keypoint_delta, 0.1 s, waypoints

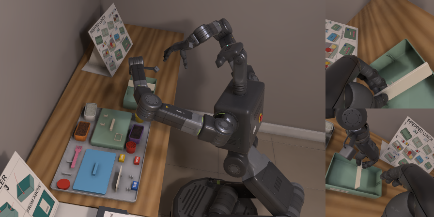R 195 1041 1677, 0 100 0, -90 0 44, 96, tips 15 -12 123, 21 106 124, 4 106 125, -13 107 122, -28 104 102. L 15 1211 1719, -3 100 7, -7 7 -100, 0, tips 15 -39 123, 23 -53 125, 6 -53 125, -10 -43 56, -22 -42 50. Base. Camera 1321, 8 62 78, 99 -12 0

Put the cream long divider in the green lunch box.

R500500500501500501501500500 L500505519498501502500501502t503481493i498510496m499509496r500500500l501501501 B500501499
